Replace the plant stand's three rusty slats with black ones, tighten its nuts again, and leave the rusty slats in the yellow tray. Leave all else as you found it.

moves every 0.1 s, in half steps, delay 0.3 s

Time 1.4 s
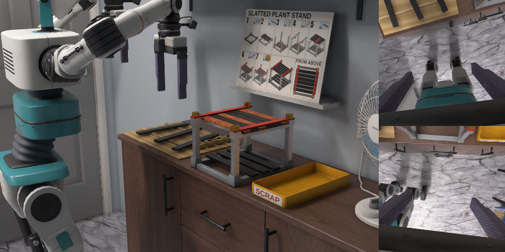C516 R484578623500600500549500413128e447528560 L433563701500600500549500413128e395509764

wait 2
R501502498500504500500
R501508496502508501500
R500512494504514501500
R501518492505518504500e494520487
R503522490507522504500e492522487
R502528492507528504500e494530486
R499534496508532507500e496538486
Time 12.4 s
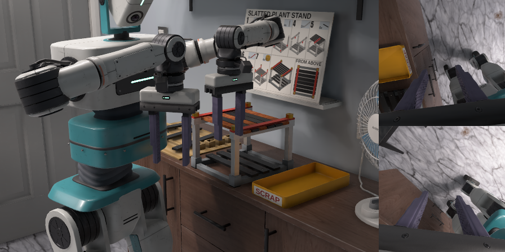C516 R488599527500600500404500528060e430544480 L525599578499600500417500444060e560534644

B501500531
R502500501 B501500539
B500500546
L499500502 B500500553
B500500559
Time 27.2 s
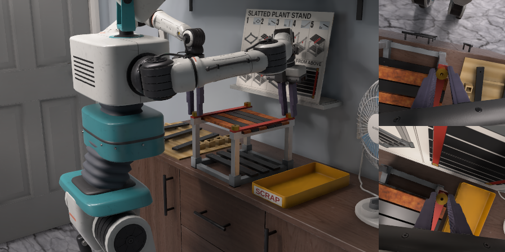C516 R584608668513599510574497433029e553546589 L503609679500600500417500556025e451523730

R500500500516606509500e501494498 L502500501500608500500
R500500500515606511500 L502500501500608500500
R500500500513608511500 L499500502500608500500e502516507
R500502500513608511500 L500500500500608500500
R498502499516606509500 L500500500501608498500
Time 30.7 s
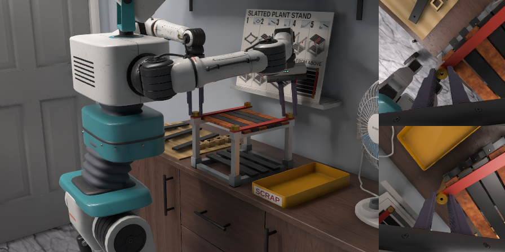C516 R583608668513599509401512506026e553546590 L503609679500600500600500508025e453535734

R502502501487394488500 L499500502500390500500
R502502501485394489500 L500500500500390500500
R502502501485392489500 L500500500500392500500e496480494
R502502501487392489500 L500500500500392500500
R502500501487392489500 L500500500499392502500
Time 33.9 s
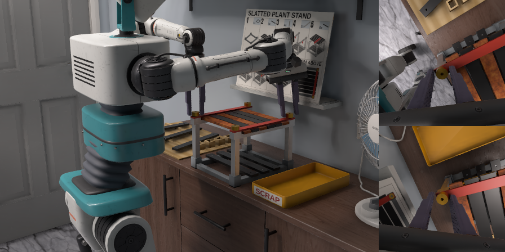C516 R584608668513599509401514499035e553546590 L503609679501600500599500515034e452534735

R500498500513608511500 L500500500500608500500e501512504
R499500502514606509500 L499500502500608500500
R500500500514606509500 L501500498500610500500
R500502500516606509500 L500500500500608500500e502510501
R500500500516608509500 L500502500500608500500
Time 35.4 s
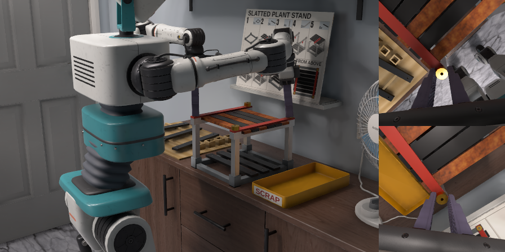C516 R583608668514599509513489599026e553546590 L503609679500600500499500400025e453541736

R500500500485392489500 L500500500498392499500
R500500500486392491500 L499500502500392500500
R500500500486394491500 L500500500499392502500
R500502500485394489500 L500500500500390500500e497482497
R500502500485392489500 L500500500500390500500
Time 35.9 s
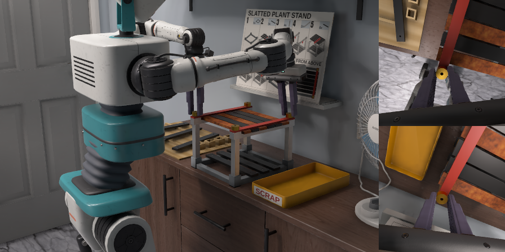C516 R584608668514599509416507554025e553546589 L503609679501600500590499457025e452537735

R503500499485392489500 L500500500498392499500
R502500501487394489500 L500500500498392499500e495482496
R502500501487394489500 L499500502500392500500
R500500500485392489500 L500500500500392500500
R500500500485392489500 L500500500499392502500
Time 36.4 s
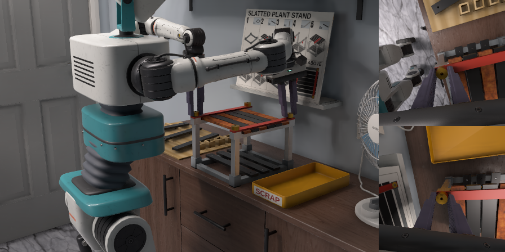C516 R583608668513599509412516456026e553546590 L503609679500600500583500556025e452533734

R500502500487392489500 L500500500499392502500e499478491
R502502501487394489500 L500500500500392500500
R502500501485394489500 L500500500500392500500
R502500501485394489500 L500500500500392500500
R500500500486400491509 L500500500500398500509e497476491
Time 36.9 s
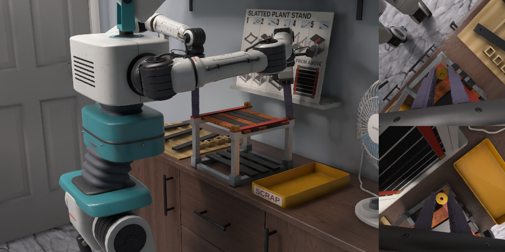C516 R583607668513599509494510401025e553546589 L503609679500600500494500600025e451528732

R500500500491434495500 L500500500500434500500
R500500500497480497500 L500500500500480500500
R499500502505536504500 L500500500500538500500
R500500500512584508500e500492500 L500500500500584500500
R500500500514604509500 L500500500500604500500
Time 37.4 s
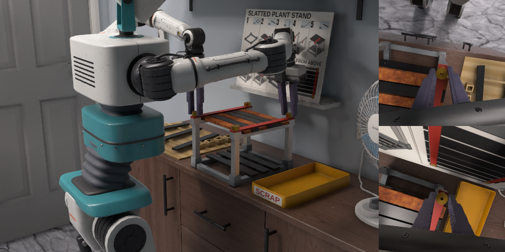C516 R584607667513599509573497432034e553546589 L503609679500600500418500558025e451523730

R500500500513606511500 L499500502500608500500
R500502500513606511500 L500500500500608500500e502516507
R500502500513608511500 L500500500500608500500
R498500499516608509500 L500500500501610498500
R498500499516606509500 L500500500501608498500
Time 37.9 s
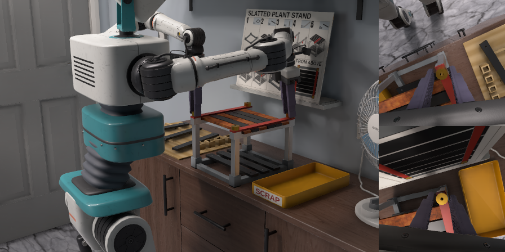C516 R584607668514599509511508401034e553545589 L502609679500600500476500597034e451527732

R500500500515606511500 L500500500500608500500e504512501
R500500500513608511500 L500500500500608500500
R500500500513608511500 L502500501500608500500
R500500500514606509500 L500500500500608500500
R500500500516606509500 L500500500500608500500e501510503
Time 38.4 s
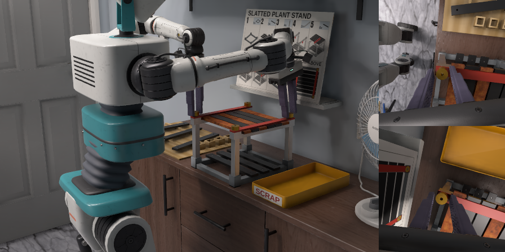C516 R584608668513599510421516441034e553546589 L502609679500600500571500570034e452532734

R500500500516606509500 L500500500500608500500
R500500500513608511500 L500500500503608499500
R500500500513608511500 L500500500503608499500
R500500500514606509500 L500500500500608500500
R500500500516606509500 L500500500500608500500e502510501
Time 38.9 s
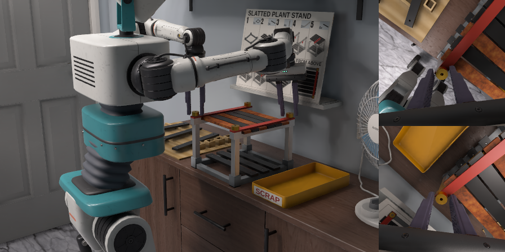C516 R584607668514599510408509539034e553546589 L503608679500600499597500474034e452536735

R500500500516606509500 L500502500500608500500
R500500500513606511500 L500500500502610501500
R500500500513608511500 L500500500502608501500e501508503
R500500500514600509489 L500500500500600500489
R500500500509566505500 L500500500500566500500
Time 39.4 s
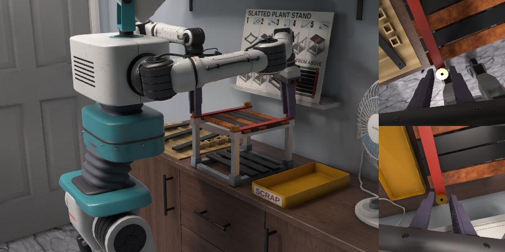C516 R584608668514599510485492599034e553546589 L503609679501600499527499404034e453540736

R500500500503528503500 L500500500500528500500
L500500500500508500500
hold
R500500500500500500500
hold
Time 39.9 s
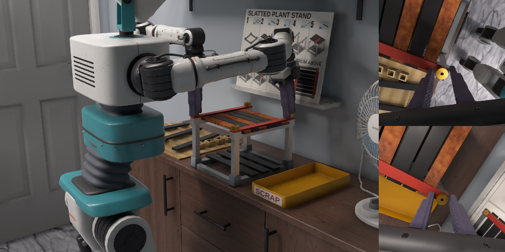C516 R584608668514599509554485583026e553546589 L503609679500600500457500410031e453542736

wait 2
R500500500495456496500 L500500500500454500500
R500500500488410492500 L500500500500408500500
R502500501487394489500 L500500500500394500500e499484497
R502500501487392489500 L500500500500392500500
R500500500487392489500 L500500500500392500500
R500502500485394489500 L500500500500392500500e496484499
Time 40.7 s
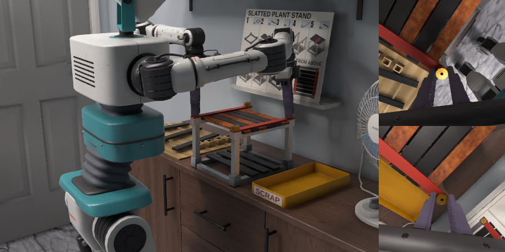C516 R583607667513599509524488596026e553546590 L503609679500600500489500401025e453542736

R500502500485394489500 L500500500498392499500
R500500500484392491500 L500500500498392499500
R502500501486392491500 L500500500499390502500e499484497
R502500501487394489500 L500500500499390502500
R500500500485394489500 L500500500500392500500
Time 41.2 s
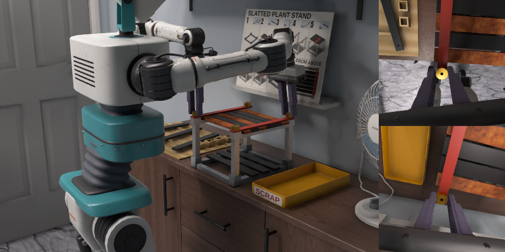C516 R583608668514599509429503571026e553546589 L503609679501600500580499439025e452538735

R500500500485392489500 L500500500500392500500e497486497
R502502501485392489500 L500500500500392500500
R502502501487394489500 L500500500500392500500e495482496
R500502500487394489500 L500500500500392500500
R500502500485392489500 L500500500500392500500
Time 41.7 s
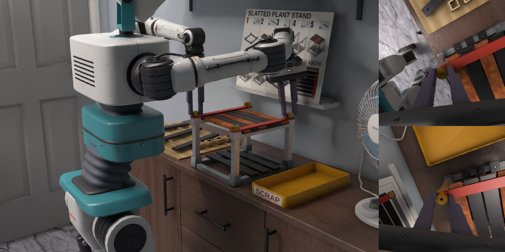C516 R583607668513599509404515475026e553546589 L503608679500600500593500538025e452534734

R500502500485392489500 L500500500500392500500e497480495
R500502500485392489500 L500500500500392500500
R502502501486394491500 L500500500500392500500
R502502501486394491500 L500500500500390500500e496478492
R500500500485394489500 L500500500500390500500
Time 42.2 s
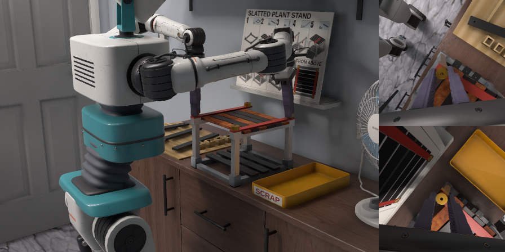C516 R583607667514599509464514408026e553546589 L503608679500600500525500597025e452529733

R500500500487400489508 L500500500500400500509
R500500500491434495500 L500500500500434500500
R500500500496480499500 L500500500500478500500
R500500500503536503500 L500500500500538500500
R500500500511584506500 L500500500500586500500e500514506
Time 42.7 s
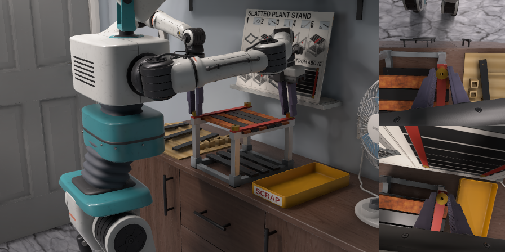C516 R583607667514599510567498426026e553546589 L503608679500600500424500565025e451524731

R499500502514604509500 L499500502500606500500
R502498501516606509500e501492504 L502500501500608500500
R500500500515608511500 L500500500500608500500
R500500500515608511500 L500500500500608500500
R500502500513606511500 L500500500500608500500e500514506
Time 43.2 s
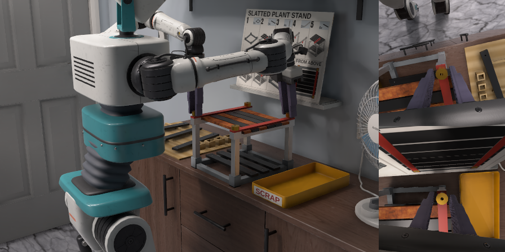C516 R583608668514599509541503409034e553546589 L503608679500600500448500585034e451526732

R500500500513606511500 L500500500500608500500
R498500499514606509500 L500500500501608498500
R500500500514606509500 L500502500500608500500
R500500500516608509500 L500500500500608500500e501510503
R500500500515608511500 L500500500500608500500
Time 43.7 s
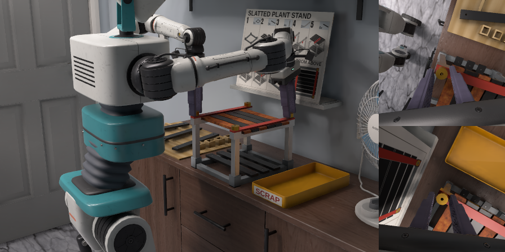C516 R584607668513599509435516426034e553546590 L503608679500600500555500583034e452531733

R501500498515606511500 L500500500500608500500
R500500500514606509500 L500500500500608500500
R500502500514608509500 L500500500500608500500e501510503
R499500502515608511500 L500500500500608500500
R500500500515606511500 L500500500500608500500
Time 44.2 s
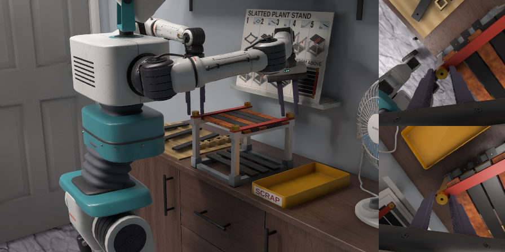C516 R584607668513599509401512509034e553546589 L503608679500600500600500505034e452536735

R500500500514606509500 L500500500501610498500
R500500500514606509500 L500500500501610498500e502510501
R500500500513606511500 L500500500502608501500
R500500500513608511500 L500500500502608501500
R500500500514600509490 L500502500500600500489
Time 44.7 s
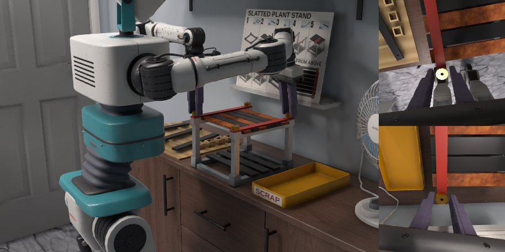C516 R584607668513599509466496594034e553546589 L503608679501600499546499411034e453540736

R500500500509566505500 L499500502500566500500e500502500
R500500500504520501500 L500500500500520500500
R500500500495462496500 L501500498500462500500
R500500500488416492500 L500500500500416500500
R500500500486396491500 L500500500500396500500
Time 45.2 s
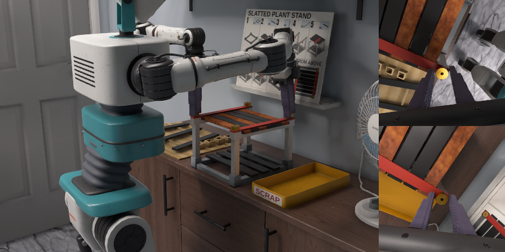C516 R584607668514599509551485584034e553546589 L503608679500600500459500409034e453542736

R500500500486394491500 L500500500500392500500e499486497
R500500500487394489500 L500500500500390500500
R500500500485392489500 L500500500500390500500
R502500501485392489500 L500500500500392500500e497480497
R502500501486394491500 L500500500500392500500
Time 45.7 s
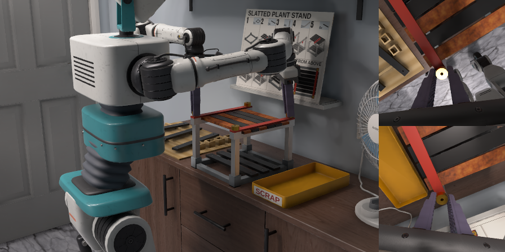C516 R583607668513599509483493598025e553546589 L503608679500600500529500404025e453540735

R500498500486394491500 L500500500500392500500
R500500500485392489500 L500500500498392499500
R500500500485392489500 L499500502498392499500e494486498
R500500500487392489500 L499500502500392500500
R500500500487392489497 L500500500500390500500
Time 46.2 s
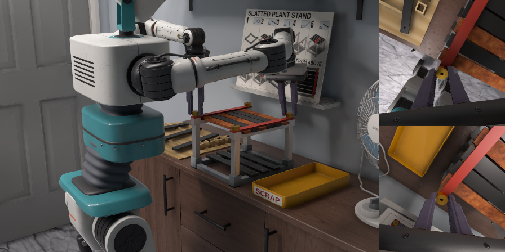C516 R584607668513599509407509537026e553546590 L503608679500600500597500477025e453536735

R502500501485394489500 L500500500500390500500e497482495
R502502501485394489500 L500500500500392500500
R500502500487394489490 L500500500500392500490
R500502500487392489500 L500500500498392499490e496480494
R500502500484392491500 L500500500498392499490
